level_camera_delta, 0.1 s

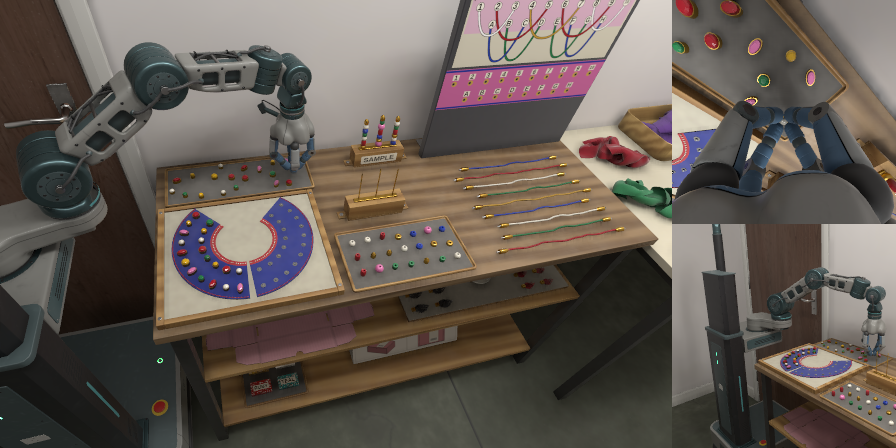R -66 734 874, 0 100 0, 98 0 19, 10, tips 0 -14 157, 14 0 158, 0 14 158, -15 0 158. Base. Camera 787, 5 74 67, 100 -7 0

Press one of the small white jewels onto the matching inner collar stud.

R493491461500517500496t500502499i496500498m500498498r504500499 B500500500
